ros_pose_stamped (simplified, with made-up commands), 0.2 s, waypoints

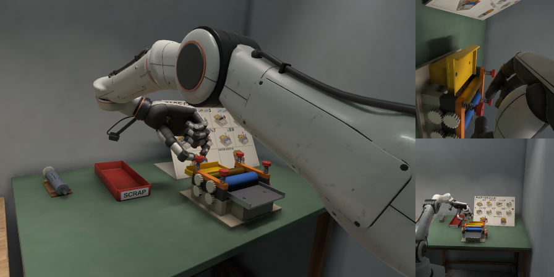R 683 -59 136, -69 -46 -57, 53 -85 4, 21, tips 24 37 154, 24 96 156, 9 62 105, -14 57 94, -30 56 84. Base. Camera 56 250 335, 87 -45 -20, -44 -89 8
pose: {position: {x: 0.6831, y: -0.0594, z: 0.1355}, orientation: {x: 0.853, y: 0.237, z: -0.443, w: 0.144}}
gripper: {position: 0.0210}
thumb: {thumb_x: 0.0239, thumb_y: 0.0367, thumb_z: 0.1543}
index: {index_x: 0.0238, index_y: 0.0962, index_z: 0.1565}
middle: {middle_x: 0.0092, middle_y: 0.0617, middle_z: 0.1052}
ring: {ring_x: -0.0140, ring_y: 0.0572, ring_z: 0.0939}
little: {little_x: -0.0305, little_y: 0.0556, little_z: 0.0844}
base: {forward: 0.0000, left: 0.0000, turn_left: 0.000}

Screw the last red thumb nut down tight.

pose: {position: {x: 0.6910, y: -0.0540, z: 0.1535}, orientation: {x: 0.851, y: 0.245, z: -0.440, w: 0.146}}
gripper: {position: 0.0211}
thumb: {thumb_x: 0.0239, thumb_y: 0.0366, thumb_z: 0.1543}
index: {index_x: 0.0238, index_y: 0.0961, index_z: 0.1565}
middle: {middle_x: 0.0092, middle_y: 0.0617, middle_z: 0.1047}
ring: {ring_x: -0.0141, ring_y: 0.0572, ring_z: 0.0933}
little: {little_x: -0.0297, little_y: 0.0557, little_z: 0.0841}
base: {forward: 0.0001, left: 0.0000, turn_left: 0.000}
